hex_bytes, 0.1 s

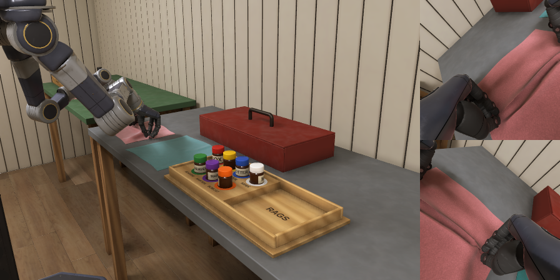R -262 458 1489, -4 100 7, 76 -2 64, 0, tips 15 36 125, 21 51 126, 3 51 125, -13 47 122, -27 49 109. L -354 459 1663, 4 100 -7, -96 1 -29, 0, tips 16 -31 124, 21 -44 123, 4 -47 124, -12 -47 122, -27 -49 110. Base. Camera 474, -1 32 95, 100 4 0

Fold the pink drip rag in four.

800800800800800800FFF800800800800800800800800800800800800800800800800800800800800800FFF7FC7F4801800800800800800800800800800800800800800800800
